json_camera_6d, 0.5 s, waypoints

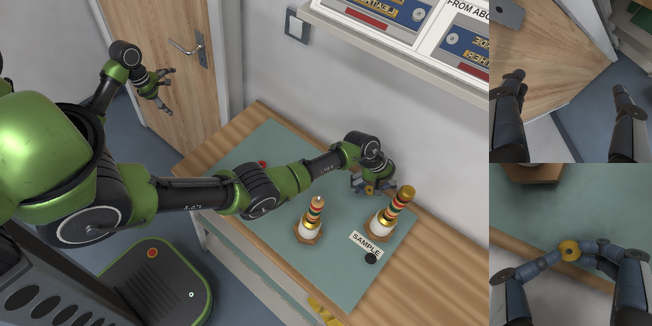R 394 86 1076, 7 56 83, -99 -9 14, 22, tips 0 -21 129, 12 19 131, -12 18 131. L -267 -255 1208, 38 -3 92, -2 100 4, 126, tips 0 75 145, 12 -74 147, -12 -74 147. Base. Camera 1775, -2 -56 -83
{"right": {"position": [0.394, 0.086, 1.076], "rotation": [-0.150, 0.826, -0.544, -0.986, -0.087, 0.139], "gripper": 0.022, "thumb": [0.000, -0.021, 0.129], "index": [0.012, 0.019, 0.131], "middle": [-0.012, 0.018, 0.131]}, "left": {"position": [-0.267, -0.255, 1.208], "rotation": [0.924, 0.036, -0.381, -0.022, 0.999, 0.041], "gripper": 0.126, "thumb": [0.000, 0.075, 0.145], "index": [0.012, -0.074, 0.147], "middle": [-0.012, -0.074, 0.147]}, "base": [0.000, 0.000, 0.000]}

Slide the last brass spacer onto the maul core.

{"right": {"position": [0.362, 0.054, 1.019], "rotation": [-0.149, 0.825, -0.545, -0.986, -0.087, 0.139], "gripper": 0.007, "thumb": [0.000, -0.006, 0.120], "index": [0.012, 0.008, 0.126], "middle": [-0.012, 0.008, 0.126]}, "left": {"position": [-0.267, -0.255, 1.208], "rotation": [0.924, 0.036, -0.381, -0.022, 0.999, 0.041], "gripper": 0.126, "thumb": [0.000, 0.075, 0.145], "index": [0.012, -0.074, 0.147], "middle": [-0.012, -0.074, 0.147]}, "base": [0.000, 0.000, 0.000]}
